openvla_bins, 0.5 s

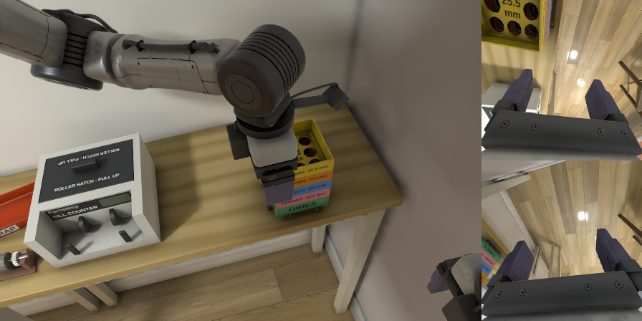R 256 186 393, 11 63 77, 18 75 -64, 94. L 41 14 510, 11 63 77, 21 74 -63, 80. Camera 620, -11 -63 -77

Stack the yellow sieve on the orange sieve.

done
